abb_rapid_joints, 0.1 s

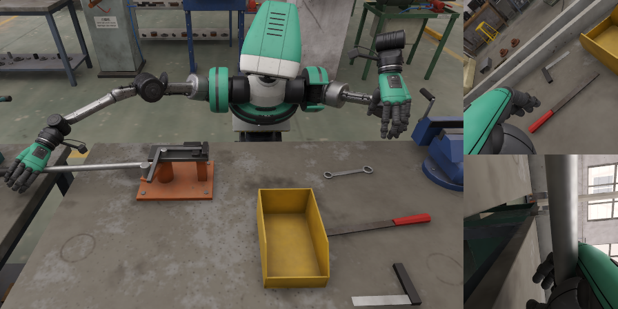R joints -28 128 -27 37 -114 -35 -132, 614 -813 45, 42 -63 -65, 91 31 28, 21, tips 15 29 125, 21 65 125, 4 65 125, -12 65 122, -27 68 109. L joints 121 46 -42 91 69 -115 32, 565 263 242, 1 0 -100, -100 -1 -1, 96, tips 15 12 123, 21 -106 124, 4 -106 125, -13 -107 122, -28 -104 102. Torso joints 75. Camera 1270 -163 707, -77 1 -64, 1 100 0
T_ROB_R: MoveAbsJ [-27.9,127.6,-27.2,36.6,-113.9,-34.8,-132.1], vmax, fine, tool0;
T_ROB_R: g_MoveTo 21.4;
T_ROB_R: Set_thumb [15.2,28.6,124.5];
T_ROB_R: Set_index [21.4,65.1,125.1];
T_ROB_R: Set_middle [4.2,65.1,125.3];
T_ROB_R: Set_ring [-12.4,64.8,121.7];
T_ROB_R: Set_little [-27.4,67.8,109.2];
T_ROB_L: MoveAbsJ [120.5,45.7,-42.1,91.0,68.6,-115.3,32.3], vmax, fine, tool0;
T_ROB_L: g_MoveTo 96.0;
T_ROB_L: Set_thumb [15.1,12.0,123.1];
T_ROB_L: Set_index [21.1,-105.7,124.2];
T_ROB_L: Set_middle [4.0,-106.2,125.3];
T_ROB_L: Set_ring [-12.5,-106.9,121.5];
T_ROB_L: Set_little [-28.1,-104.4,102.2];
Set_torso [75.2];

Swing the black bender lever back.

T_ROB_R: MoveAbsJ [-29.2,131.8,-28.2,38.4,-113.9,-29.4,-129.0], vmax, fine, tool0;
T_ROB_R: g_MoveTo 6.1;
T_ROB_R: Set_thumb [17.6,38.4,123.2];
T_ROB_R: Set_index [21.4,64.3,125.1];
T_ROB_R: Set_little [-27.0,67.0,109.2];
